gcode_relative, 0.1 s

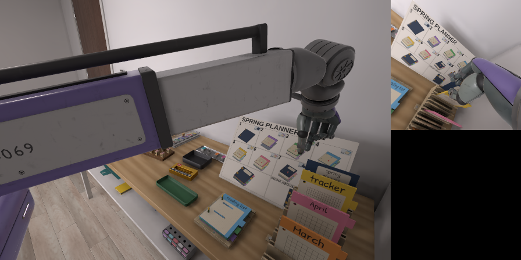R 769 -84 300, -7 -2 -100, 96 28 -7, 16, tips 15 32 122, 24 63 123, 7 64 123, -9 32 79, -18 32 70. Base. Camera 321 -305 517, 46 80 -38, 87 -49 1

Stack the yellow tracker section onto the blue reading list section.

G91 G1 X3.1 Y-11.5 Z2.7 A1.2 B-3.9 C0.2 S16.6
